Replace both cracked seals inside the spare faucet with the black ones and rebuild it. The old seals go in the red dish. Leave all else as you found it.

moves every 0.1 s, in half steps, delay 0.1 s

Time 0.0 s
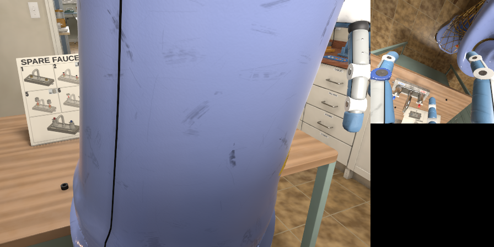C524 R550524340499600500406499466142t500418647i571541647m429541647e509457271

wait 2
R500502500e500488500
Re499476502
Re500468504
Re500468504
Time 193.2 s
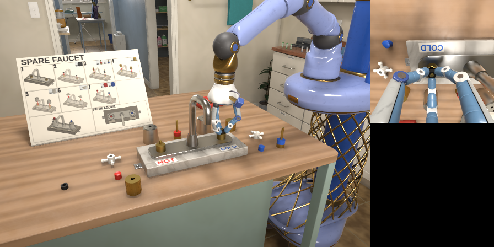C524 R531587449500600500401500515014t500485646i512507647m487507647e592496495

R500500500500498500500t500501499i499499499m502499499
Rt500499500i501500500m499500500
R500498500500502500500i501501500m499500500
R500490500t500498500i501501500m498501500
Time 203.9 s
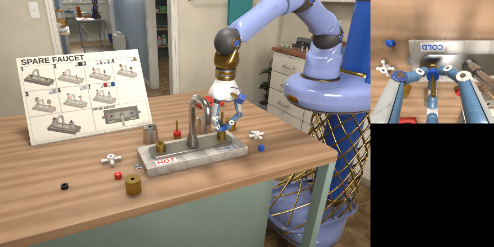C524 R531585449500600500401500513021t500482646i517509647m484510647e592494496

R500498500501502498500t500498500i501501500m499501500
R500486500t500498500i502501500m498501500
R499472502t500497500i502501500
R501454503t500493500i506504500m494504500
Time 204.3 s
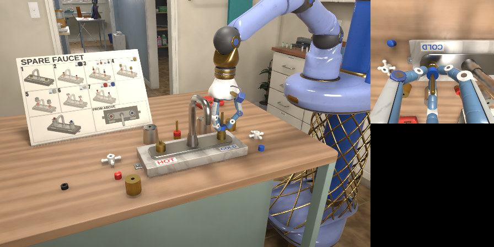C524 R531582449500600501401500514026t500480647i519511647m482511647e592493496

R500442500t500488500i510506500m490506500
R500436500i508505499m491505499
R501440503500496500500
R506454519500470500500
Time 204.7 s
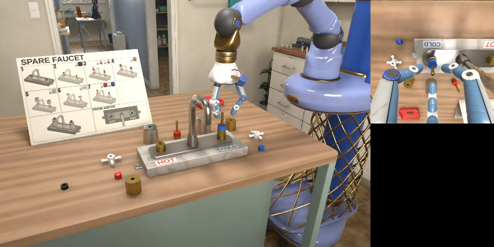C524 R531569450500600500401500513047t500468647i527516647m473516646e594488498

R513470536500444500500m499500500
R520488560500432500500
R528504576503430499500
R532518585503430499500
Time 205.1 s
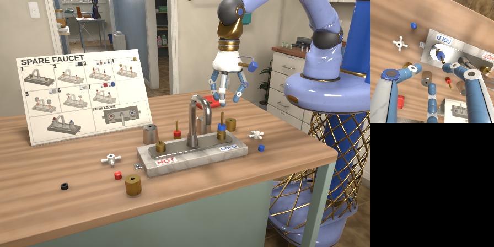C524 R535566461500600500405500468048t500468647i528516646m472516646e597476507

R531530587501428498500
R528542583501428498500
R527550578503430499500
R523556564503430499500
